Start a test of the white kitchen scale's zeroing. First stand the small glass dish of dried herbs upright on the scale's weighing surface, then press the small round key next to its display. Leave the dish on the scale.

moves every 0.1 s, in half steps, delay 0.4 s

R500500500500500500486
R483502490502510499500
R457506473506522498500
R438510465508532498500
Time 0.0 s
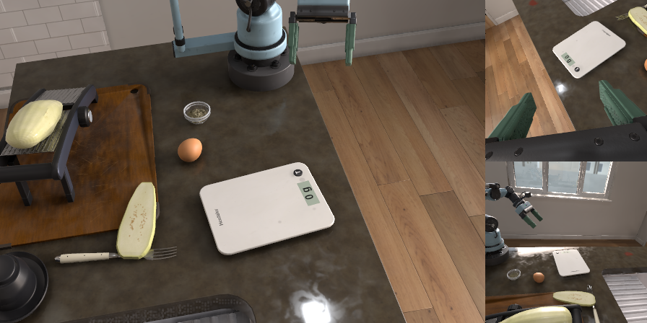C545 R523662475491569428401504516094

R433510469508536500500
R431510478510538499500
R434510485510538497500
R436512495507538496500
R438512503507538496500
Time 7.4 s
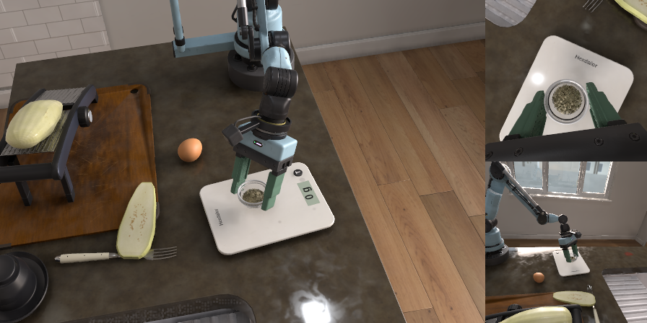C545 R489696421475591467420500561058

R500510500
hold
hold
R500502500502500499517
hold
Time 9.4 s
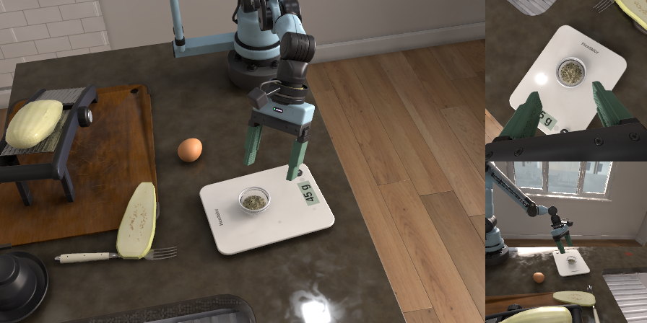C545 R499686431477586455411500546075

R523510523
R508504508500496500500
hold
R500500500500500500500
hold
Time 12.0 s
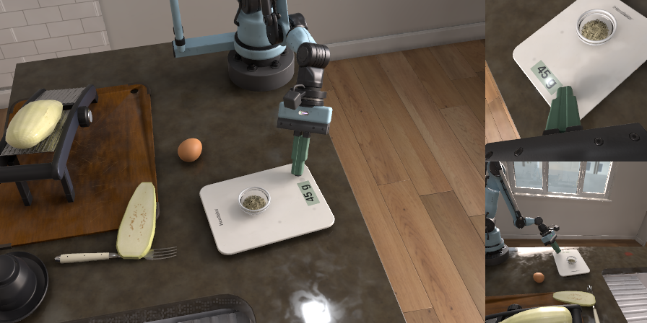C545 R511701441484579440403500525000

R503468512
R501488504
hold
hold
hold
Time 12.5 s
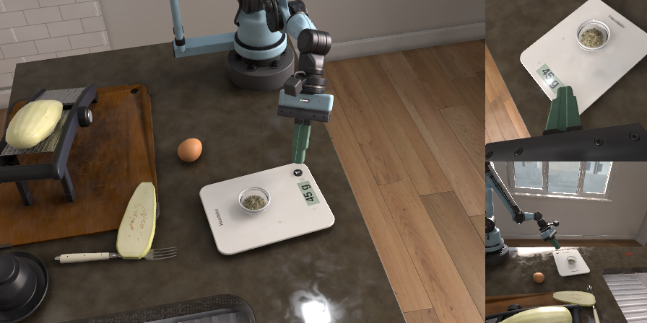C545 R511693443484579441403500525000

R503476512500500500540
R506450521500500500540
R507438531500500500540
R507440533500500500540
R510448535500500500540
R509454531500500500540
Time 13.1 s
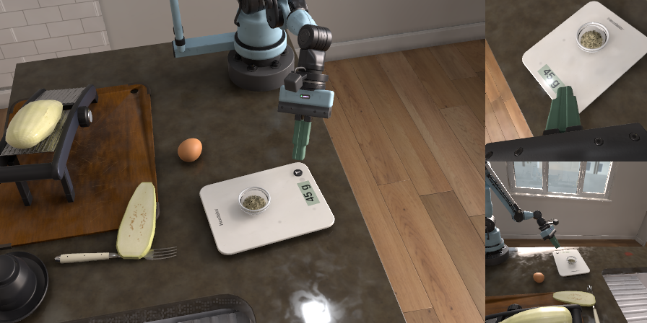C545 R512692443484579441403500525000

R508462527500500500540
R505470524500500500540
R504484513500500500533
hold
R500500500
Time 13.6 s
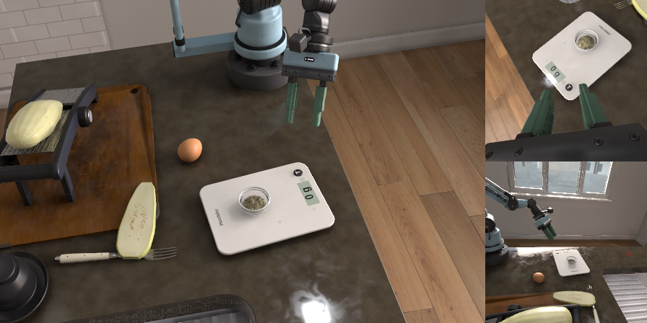C545 R514676452484579441403500525053

hold
hold
hold
hold
hold
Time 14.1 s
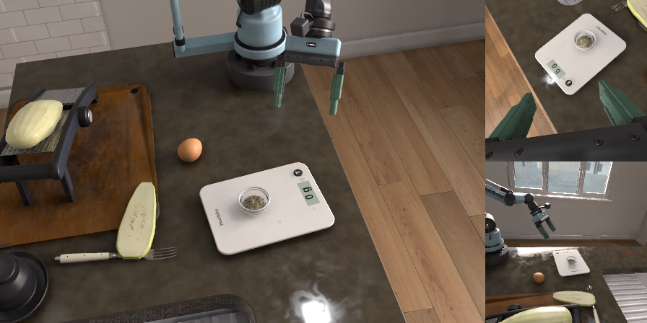C545 R515673455484579441403500525093

hold
hold
hold
hold
hold
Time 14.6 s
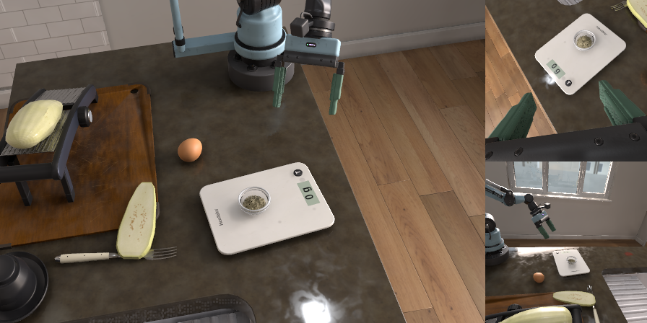C545 R515673455484579441403500525093

hold
hold
hold
hold
hold
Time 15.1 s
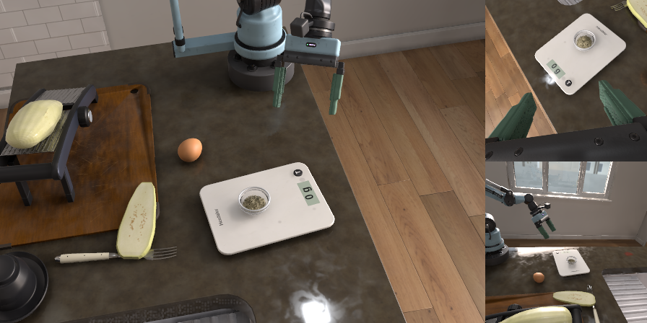C545 R515673455484579441403500525093

done
